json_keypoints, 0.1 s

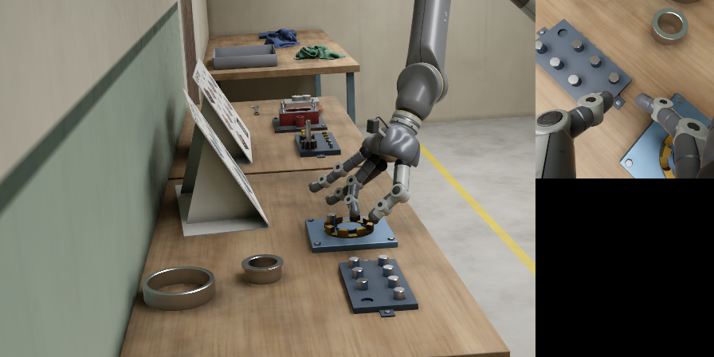R 531 349 107, 40 48 -78, 79 -61 2, 26, tips 0 -26 176, 30 121 160, 0 24 178, -30 120 161. Base. Camera 433 1893 612, 18 -95 -27, -98 -17 -6
{"arm": {"points": [483.1, 291.2, 200.3, 512.3, 363.6, 106.3, 549.0, 335.1, 107.3], "thumb": [0.0, -25.8, 175.7], "index": [30.3, 120.8, 160.4], "middle": [0.0, 23.9, 178.2], "ring": [-30.3, 120.0, 161.2]}, "base": [0.0, 0.0, 0.000]}

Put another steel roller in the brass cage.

{"arm": {"points": [465.8, 323.7, 180.6, 485.7, 394.5, 82.9, 524.8, 369.3, 83.8], "thumb": [0.0, -26.0, 175.7], "index": [30.3, 124.6, 156.6], "middle": [0.0, 23.5, 178.1], "ring": [-30.3, 124.0, 157.3]}}
